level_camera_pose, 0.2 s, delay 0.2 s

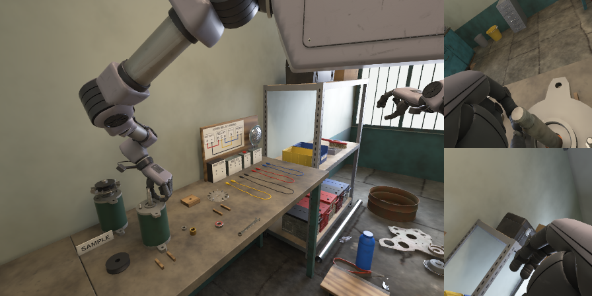R 592 128 792, -7 65 76, -6 -76 65, 36, tips 15 22 124, 23 73 126, 5 73 125, -11 40 66, -27 38 59. L -247 402 705, -1 100 0, -94 0 33, 0, tips 16 -35 108, 22 -56 109, 5 -44 73, -11 -40 65, -27 -37 59. Base. Camera 556, -2 29 96, 100 6 0
R648532448493565576494424565036t500500500i500500500m500500500r500500500l500500500 L438600426499600500406500533000t500500500i500500500m500500500r500500500l500500500 B500500500

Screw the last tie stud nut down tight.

R648532448493565576494424564036r500500499 L438600426500600500409500542000t501494498i500504498m500500497r500500496l500500498
